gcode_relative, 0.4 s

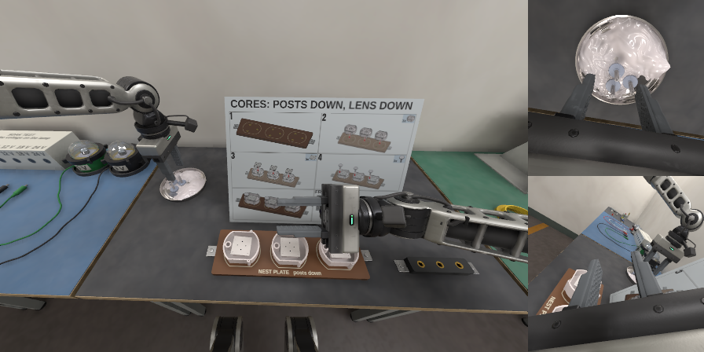R 284 -34 948, -1 100 1, 71 0 71, 38. L 492 259 864, 0 0 -100, -100 4 0, 52. Base. Head 0 46. Camera 121 0 1216, 70 0 -72, 0 -100 0

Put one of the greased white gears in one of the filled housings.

T1 G91 G1 X0.1 Y0.5 Z0.0
T2 G91 G1 X0.3 Y0.1 Z-1.4
